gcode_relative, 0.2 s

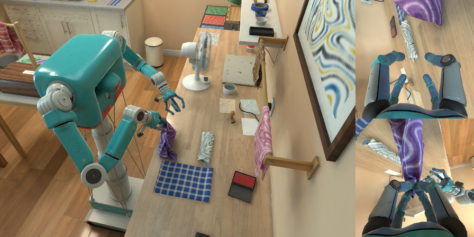R 391 -57 1141, 36 60 -72, -33 80 50, 3, tips 0 -8 121, 2 0 118, 0 9 121, -10 0 122. L 421 158 1044, 66 -50 -56, -75 -41 -51, 56, tips 0 35 124, 34 0 124, 0 -35 123, -35 0 123. Base. Camera 669 -909 2011, -16 71 -69, 98 22 -1

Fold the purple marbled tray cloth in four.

T1 G91 G1 X10.2 Y0.3 Z20.7 A-0.6 B0.2 C0.0 S0.0
T2 G91 G1 X-6.9 Y3.8 Z7.3 A-1.7 B-3.4 C-1.7 S56.1
